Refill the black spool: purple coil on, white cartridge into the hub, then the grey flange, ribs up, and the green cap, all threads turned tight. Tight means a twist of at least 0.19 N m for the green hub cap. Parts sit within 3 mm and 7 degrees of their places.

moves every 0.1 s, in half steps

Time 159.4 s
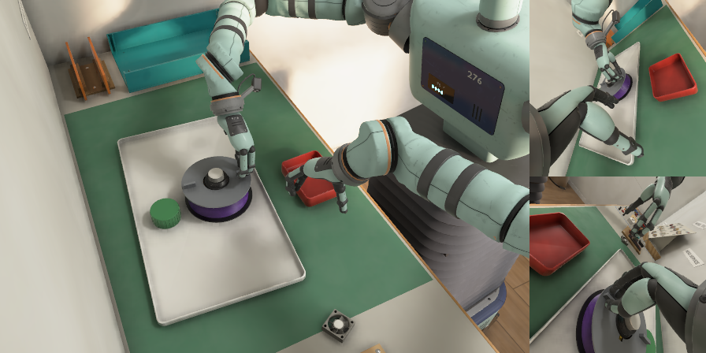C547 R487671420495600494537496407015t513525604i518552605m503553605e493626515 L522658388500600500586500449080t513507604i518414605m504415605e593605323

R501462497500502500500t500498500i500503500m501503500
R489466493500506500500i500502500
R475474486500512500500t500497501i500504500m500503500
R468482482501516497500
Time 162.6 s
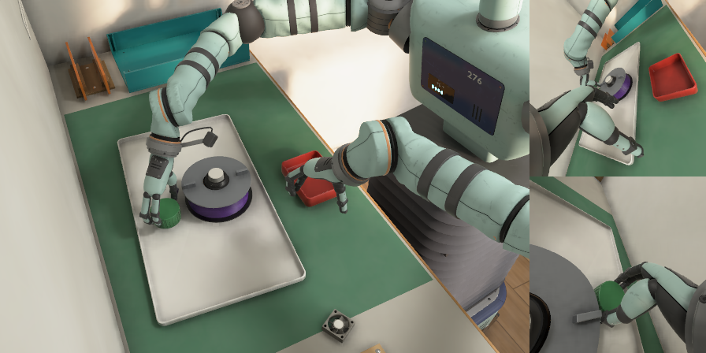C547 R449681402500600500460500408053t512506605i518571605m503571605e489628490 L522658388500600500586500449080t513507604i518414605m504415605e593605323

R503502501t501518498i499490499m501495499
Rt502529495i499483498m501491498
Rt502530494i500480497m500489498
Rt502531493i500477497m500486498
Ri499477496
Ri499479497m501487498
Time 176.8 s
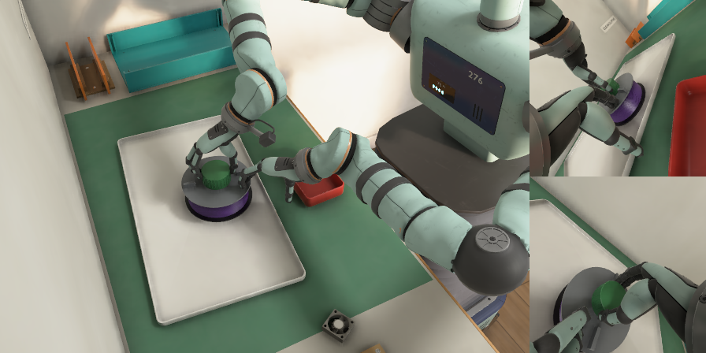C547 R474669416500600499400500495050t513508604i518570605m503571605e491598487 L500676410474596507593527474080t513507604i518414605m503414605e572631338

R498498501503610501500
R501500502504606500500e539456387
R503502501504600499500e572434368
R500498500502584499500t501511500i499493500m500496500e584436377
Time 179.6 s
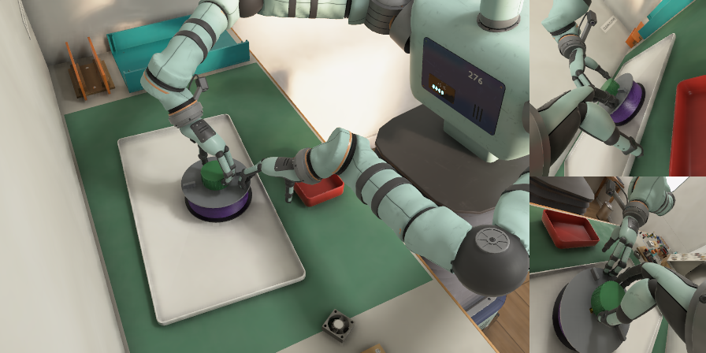C547 R475669416500600499572500431053t513506605i518572605m503572605e489617495 L499676409474596507593527475080t513507604i518414605m504414605e572631338

Rt500509500i500494500m500497500
Rt501521498i499487499m500493499
Rt502532494i499480497m500489498
Ri499480497
Rt501531493i500479497m501488498
Rt501528494i500481497m501489498
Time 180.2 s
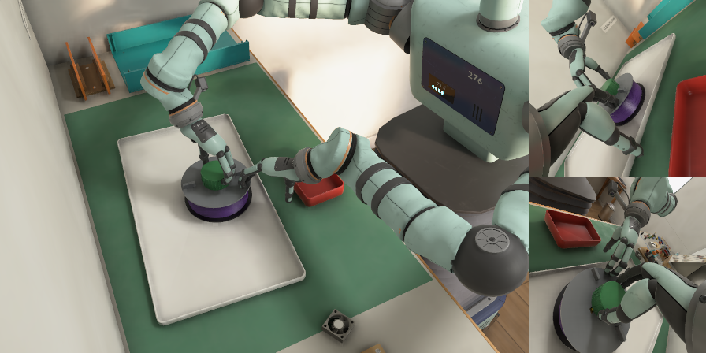C547 R475669416500600500573500431049t514508605i518570605m503570605e489617495 L499676409474596507593527475080t513507604i518414605m504414605e572631338

Rt500526495i499483497m501491498
Rt500521497i499487498m500493499
R502498499t499516498i499490499m500494499 Lm500509501
Rt499513499i499492500m500495500
Rt499511500i500493500m500496500
R502498499t499510500i500494500
Rt500516498i500491499m501495499
R502500499500504500500t500525496i499485498m501492498
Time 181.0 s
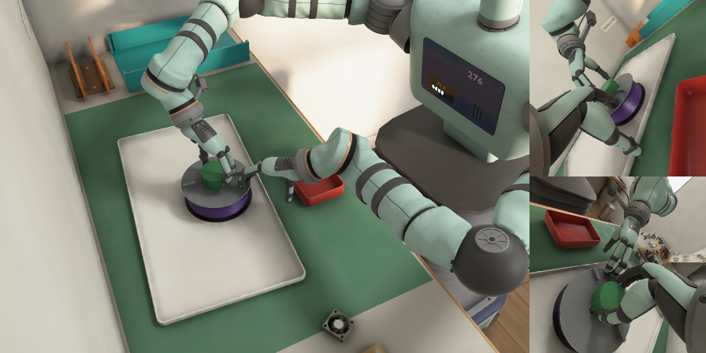C547 R475669416500600500572500431050t513507605i518569605m503570605e489617494 L499676410474596507593527474080t513507604i518414605m503414605e572631338

R501500497502538499500t501533492i499480496m501489497
R501500497502580499500t501531493i499482497m500490498
R501502497500598500500t501528495i499484498m500491499
R501502497498600501500t501523496i499487498m500492499e514450542
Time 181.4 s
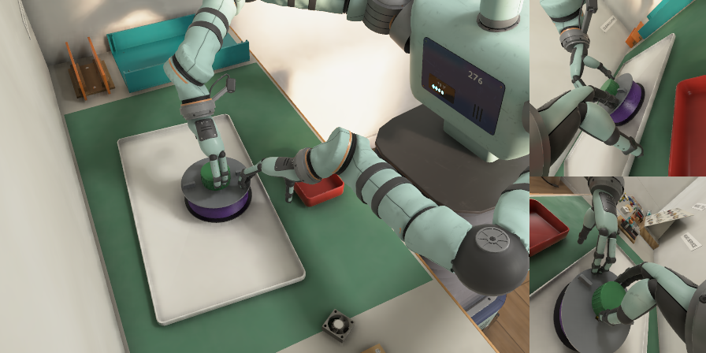C547 R475669416500600501522501402049t512508604i518569605m504570605e490613504 L499676410474596506593527475080t513507604i518414605m503414605e572631338

R499502498501598502500t501518498i499490499m500494499
R499504498500592500500t502513499i499493500m500496500 Lm501510502
R501504497500590500500t502510500i499495500m500496500
R499504498500592500500t502508500i499496500m500497500
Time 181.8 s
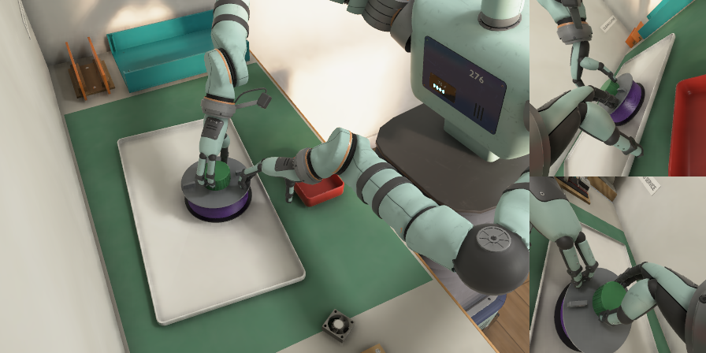C547 R475669415500600500454500411051t511507604i518570605m503571605e493601506 L500676409474596507593527475080t513507604i518414605m503414605e572631338

R497504497500594500500t502510500i500494500m500495500
R497504497501600502500t503516498i500490499m500493499
R496506500503604501500t503525496i499484498m500491498
R496506500503604501500t504527495m500490498
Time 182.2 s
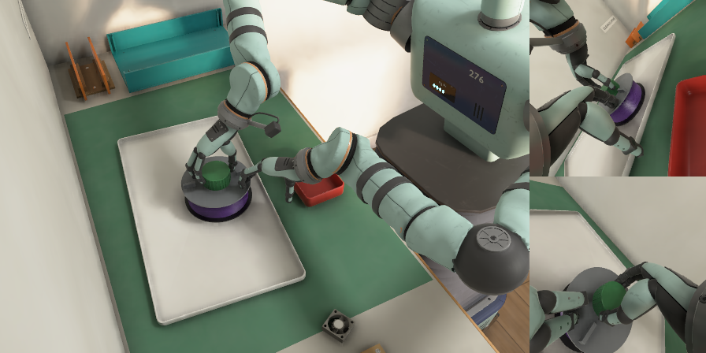C547 R474669415501600499405500467049t512508604i518569605m503570605e492598495 L500676410474596506593527475080t513507604i518414605m503414605e572631338

R496506500503598501500t503524496i499485498m501491499e507480404
R496506501503586501500t503522497i499487498m501492499
R499506503503578501500t502519498i500489499m501493499
R499506503502574499500t502516499i500491500m500495500 Lm501511501
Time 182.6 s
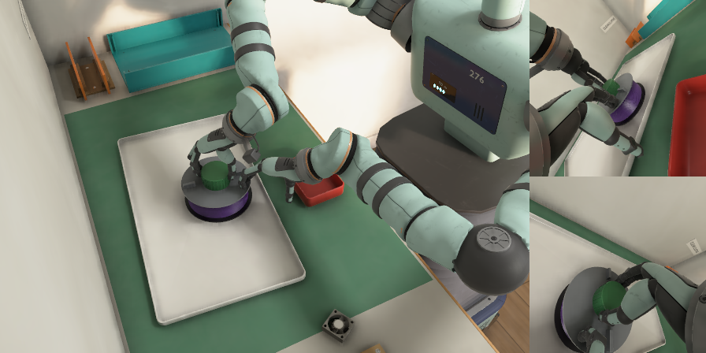C547 R474670415500600499405500530050t512508604i518569605m503570605e494593477 L500676409474596507593527474080t513507604i518414605m504414605e572631338

R499506503502574499500t502514499i499492500
R501510502504574499500t502512500i499493500m500495500e534476415 Lm500511501
R501508502504560499500t503514499i499492499e548464416
R501502502502530499500t503518498i499489499m500493499e530478450
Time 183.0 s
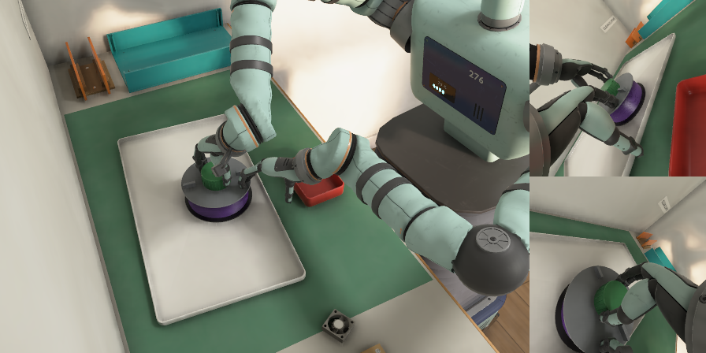C547 R473671415499600500428500570050t510508604i518569605m504571605e501587461 L500676409474596507593527474080t513507604i518414605m504414605e572631338

R501500502t505521498i499488499m500492499
Rt507520498 Lm500511502
hold
R501498502502496499500t504511499i499494499m500496499 Lm500511502
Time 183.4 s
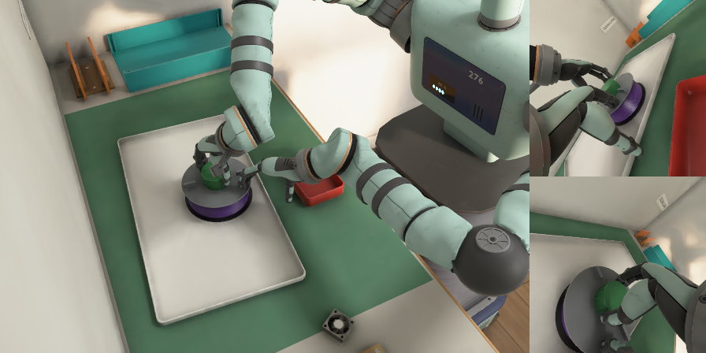C547 R473670415499600500429500570050t510508604i519569605m504571605e502586460 L500676409474596507593527474080t513507604i518414605m504414605e572631338

R502490499502484499500t500501500i500499500m500499500
R502486499500478500500t499499500i500501500m500501500
Rt499499500i500501500m500502500
R501484502t499498500i500502500m500502500 L504504500
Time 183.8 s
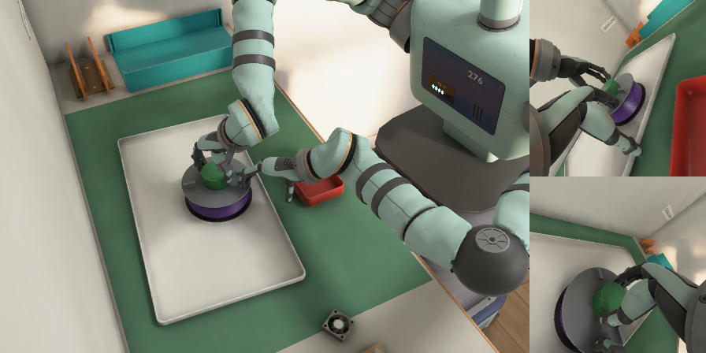C547 R473669415499600500422500562054t510505604i519571605m504573605e502584463 L500676409474596507593527474080t513507604i518414605m504414605e572631338

R503468501t499498500i500503500m500503500 L508488499
R508450510502494499500t500495500i500506500m500505500 L515470494499500492500i500501500m500511501
R519438527502484499500t501493500i499509500m500508500 L526458490496502491500m500505500
R529432544500474500500t502496500i499505500m500504500 L541450485495504487500t500499500i500501500m500495499
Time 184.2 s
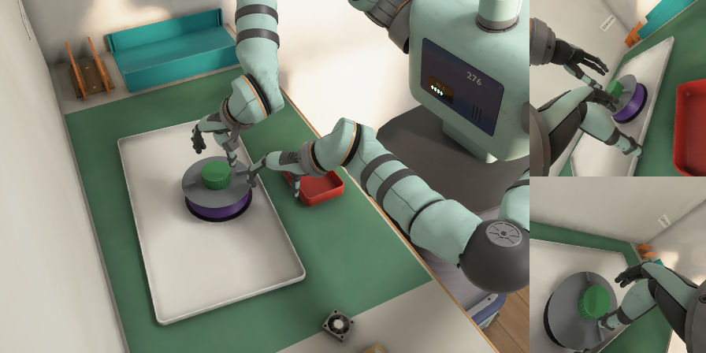C547 R476658419500600500417500555067t510499604i518578606m504579606e503578468 L504670407479598505594521473074t513507604i518415605m504424607e573625336

R538434561500464500500t502494500i499507500m500506500 L557448475494504479500m500492499
R539442564502460499500 L562450471493506475500t500498500i500501500
R534454558502466499500t501496500i500505500m500504500 L555456471493506477500
R525466544502474499500t501497500m500503500 L544466475496504482500i500501500
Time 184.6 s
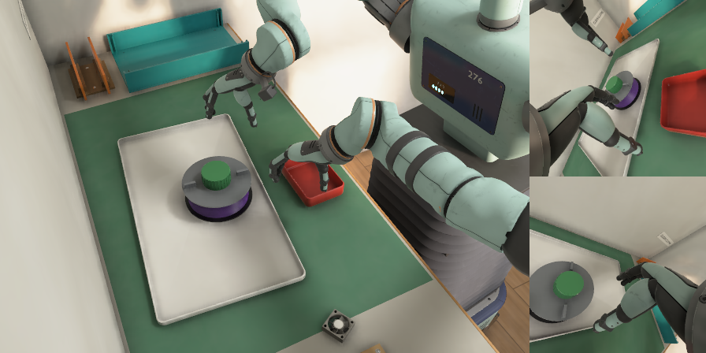C547 R483646432499600499405499531078t512494604i518585605m503584606e505570490 L516660401495600501595505469075t513505604i518416605m504417606e579610331

R517476528502482499500 L530476484498502488500
R512484515502490499500 L518486491499502492500
L509492495499500496500
hold
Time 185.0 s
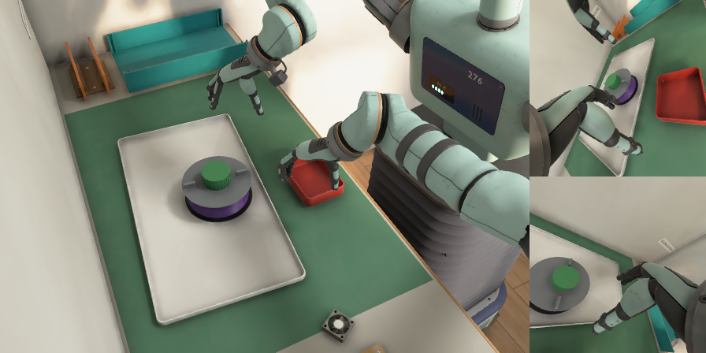C547 R485644434499600500403499525080t513493604i518586605m503586606e506569497 L519658399500600500595500468075t513504604i518417605m504417606e582606330

R503498501499500498500
hold
R501498502500500500500
hold
